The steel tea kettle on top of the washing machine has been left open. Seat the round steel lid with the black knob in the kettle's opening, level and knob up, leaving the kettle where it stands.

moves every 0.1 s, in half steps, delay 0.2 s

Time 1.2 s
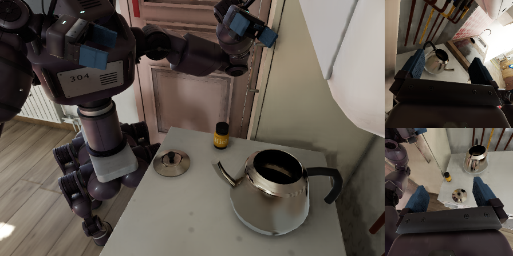C539 R457550382593536508505508400094e386592323 L544549409534510407416458465094e549610505

hold
R502506499500498500500
R505516497498496501500
R512538494497490504500
R518558491497486506500
R524578485495480507500
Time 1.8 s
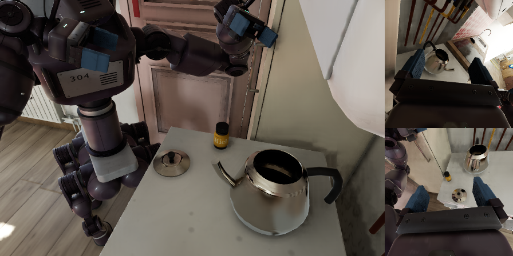C539 R458552382593537509507507401094e385594323 L544549409534510407416458465094e549610505

R528590485493476508500
R530596484493476508500
R529596487493476508500
R530598489494476510500
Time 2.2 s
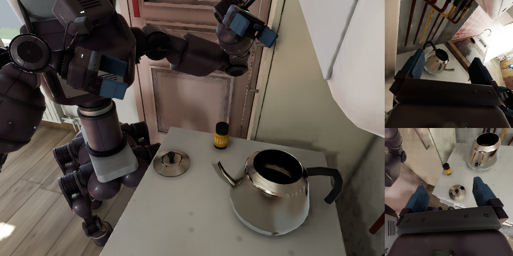C539 R463569379588542522522504403094e379608326 L544549409534511407416458464094e549610505

R534598491494476510500
R535598493494476510500
R534596496493476508500
R532592501493476508500
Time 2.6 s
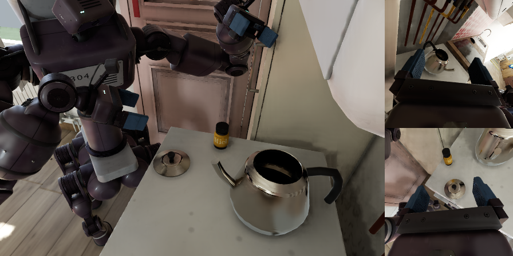C539 R470589377580549534539501408094e373620331 L544549409534511407416458465094e549610505

R532586506495478507500
R530572509495482507500
R523556510497486506489
R516536510497490504500
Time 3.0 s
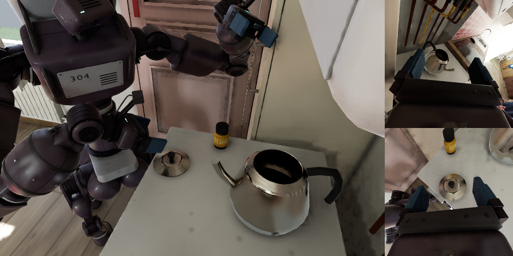C539 R477608378570555545554500416094e373626335 L544549409534510407416458464094e549610505

R510522506499494503500
R504510503
hold
R500500500
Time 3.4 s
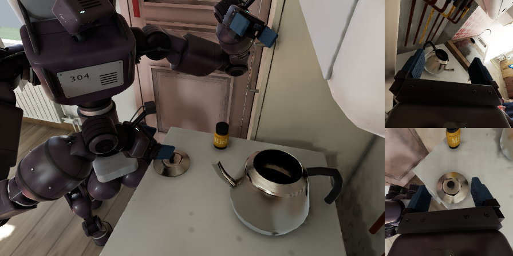C539 R480615379566557549559500420083e375629336 L544549409534510407416458465094e549610505

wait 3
R507510505500500500490
R515522510500500500479
R523540517
R525550523500500500468
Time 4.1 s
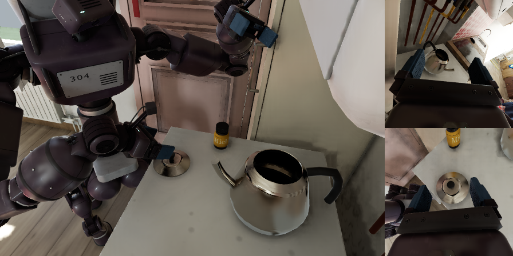C539 R480616380566557549559500420083e376629337 L544549409534510407416458465094e549610505

R525548521
R519540515499500498469
R512528510
R505518506
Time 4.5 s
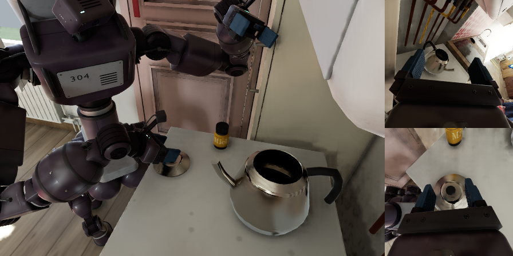C539 R485625384566557549559501420056e378634341 L544549409534511407416458464094e549610505

R503506501
hold
R500500500
R500500500500500500461
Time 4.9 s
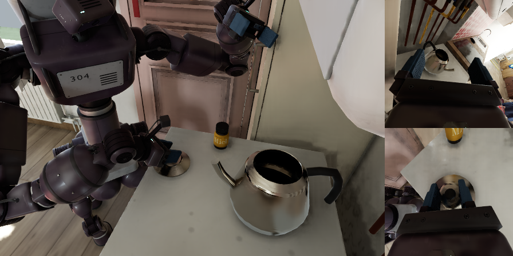C539 R487629385566557549559500420040e379636343 L544549409534510407416458465094e549610505

hold
hold
hold
hold
hold
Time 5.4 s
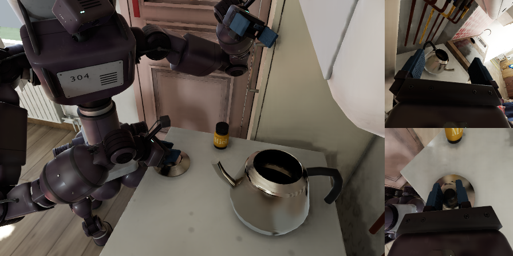C539 R487629385566557549559500420024e379636343 L544549409534510407416458465094e549610505

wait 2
R500488500500502500500
R500472500500504500500
R500444500500508500500
R502422499500512500500
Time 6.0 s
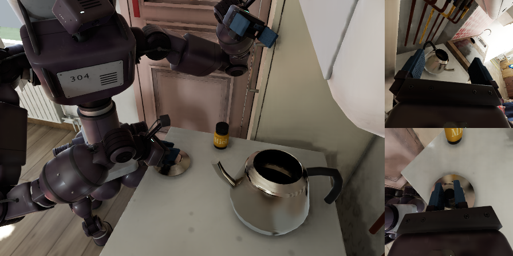C539 R487628385566557548559500419022e379635342 L544549409534510407416458465094e549610505

R504404498500516500500
R505396497500518500500
R512394494500518500500
R522396486500518500500
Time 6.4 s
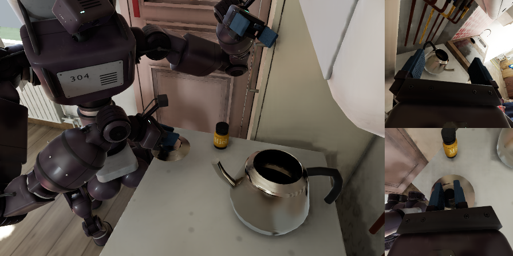C539 R487611385571557542551500414022e384629339 L544549409534510407416458465094e549610505

R541406474500518500500
R558420465500518500500
R576440456500518500500
R586456448499518498500
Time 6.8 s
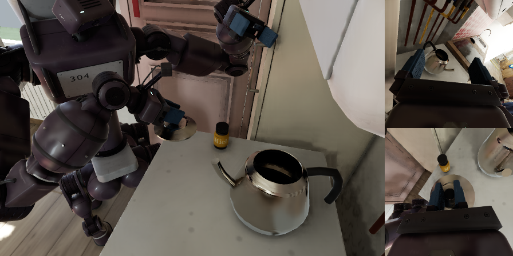C539 R494590381575558532539500408022e395616334 L544549409534510407416458465094e549610505

R590470444499518498500
R592478443499518498500
R592486443499518498500
R594490442499518498500e556468525
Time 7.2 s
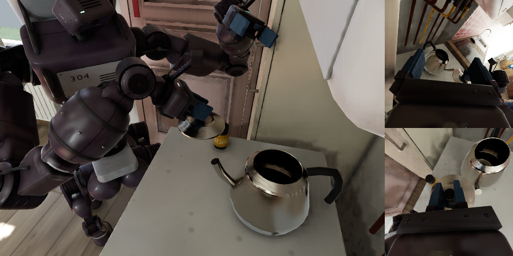C539 R511582370578558522527500404022e407605335 L544549409534510407416458464094e549610505

R594494442499520498500
R594498442500520500500
R592504443500518500500
R587510446499516498500
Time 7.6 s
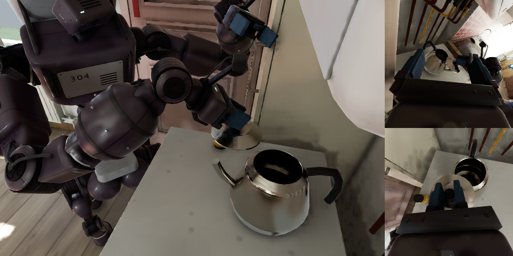C539 R531580358581558512514500401022e419598340 L544549409534511407417458464094e549610505

R572516453499516498500
R557520463499512498500
R534520475499508498500
R518520486499506498500
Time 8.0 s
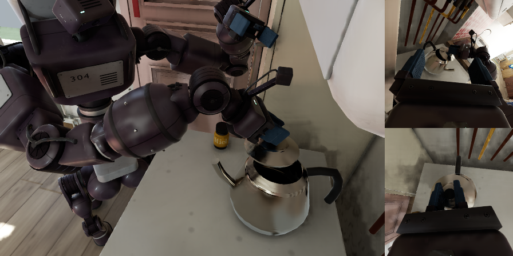C539 R548582348581558503503500400022e429590347 L544549409534511407417458464094e549610505

hold
hold
R500500500
hold
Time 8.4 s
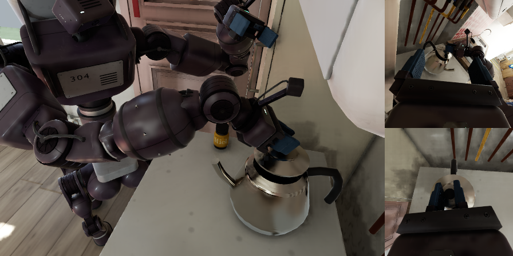C539 R551585345582557500500500400022e432589349 L544549409534510407416458465094e549610505

R500504500
R500510500
R500518500
R499526498
R499528498
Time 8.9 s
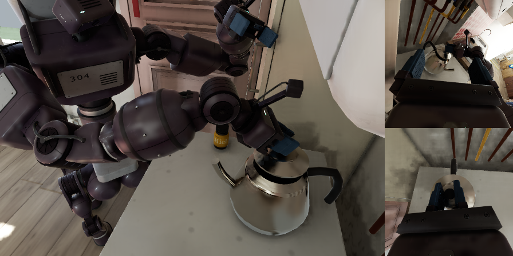C539 R551587345582557500500500400022e432589349 L544549409534510407416458465094e549610505

R500524500
R498516501
R498512501
R499508498
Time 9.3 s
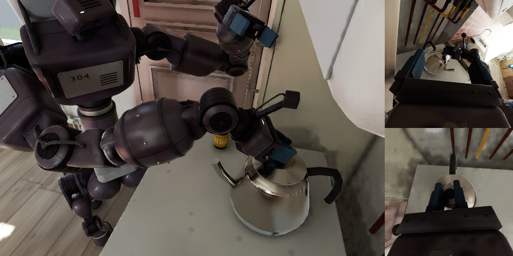C539 R551592345582557500500500400022e431592349 L544549409534510407416458465094e549610505

hold
hold
R500502500500500500514
R500502500500500500512
hold
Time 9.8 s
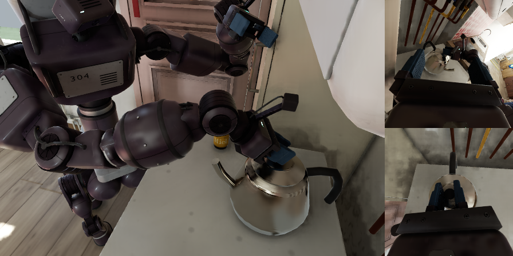C539 R551593345582557500500500400022e431593349 L544549409534510407416458465094e549610505

hold
hold
hold
R500498500500500500505
hold
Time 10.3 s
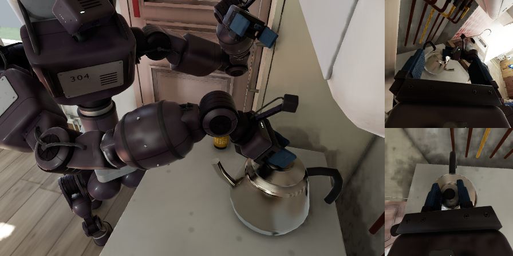C539 R551593345582557500500500400034e431593349 L544549409534511407416458465094e549610505

hold
hold
hold
hold
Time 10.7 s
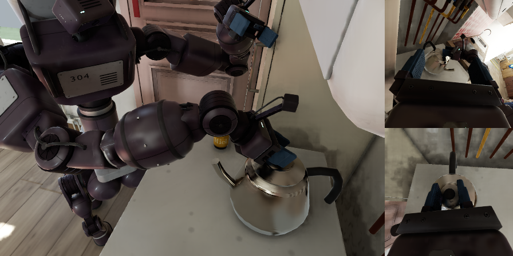C539 R551593345582557500500500400039e431593349 L544549409534510407416458465094e549610505

R496496500500500500519
R489486501
R473470500500500500524
R451454501
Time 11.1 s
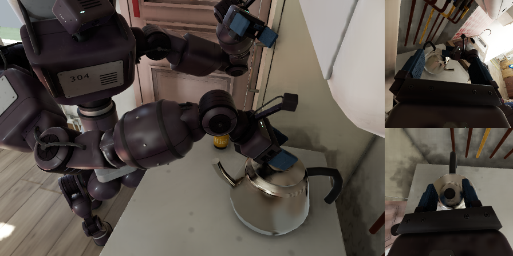C539 R551593345582557500500500400058e431593349 L544549409534510407416458465094e549610505

R429446499500500500522
R416446499e449510459
R417456501
R427468502
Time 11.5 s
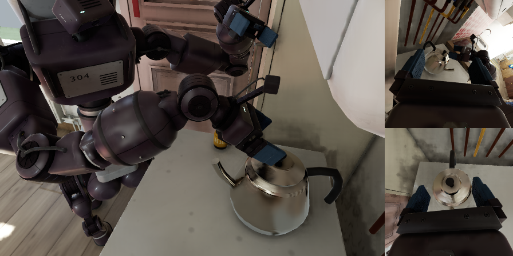C539 R539583345582557500500500400094e425593343 L544549409534510407416458465094e549610505

R445478502
R462486502
R479492499
hold
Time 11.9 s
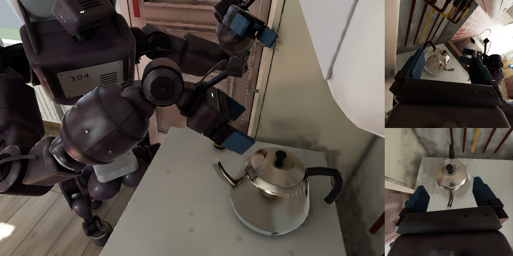C539 R525576346582557500500500400094e415595336 L544549409534510407416458465094e549610505

hold
hold
hold
hold
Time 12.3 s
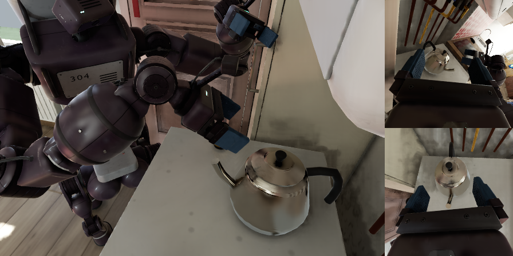C539 R524576345582557500500500400094e413595335 L544549409534510407416458465094e549610505

hold
hold
hold
hold
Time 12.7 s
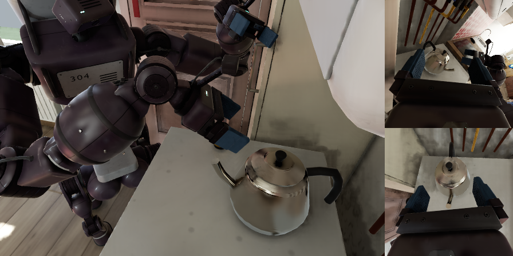C539 R524576345582557500500500400094e414595335 L544549409534510407416458465094e549610505

hold
hold
hold
hold
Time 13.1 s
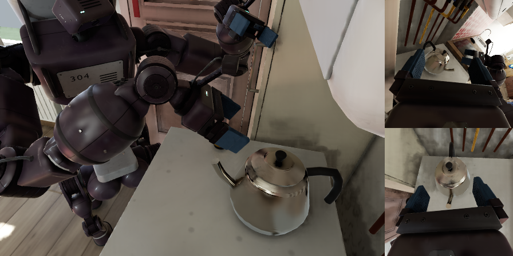C539 R524576345582557500500500400094e414595335 L544549409534510407416458465094e549610505

done
